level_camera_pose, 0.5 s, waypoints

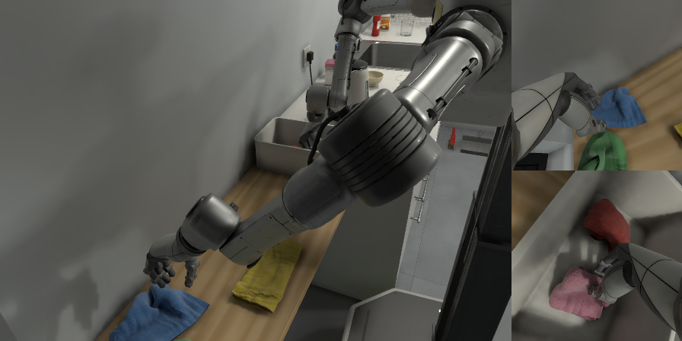R 193 778 1292, 46 84 -28, -71 54 45, 10, tips 16 36 135, 25 61 135, 7 64 136, -11 64 131. L -204 635 586, -3 100 1, 93 3 -38, 31, tips 15 -27 134, 25 -75 135, 6 -74 135, -11 -75 131. Camera 818, -3 54 84, 100 6 0
R548695573546584472429554545010t500500500i500500500m500500500r500500500 L449659396497600501593503462031t500500500i500500500m500500500r500500500

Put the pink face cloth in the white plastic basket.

R549695573546584470429555545022t499494500i500510501m499508500r500509501
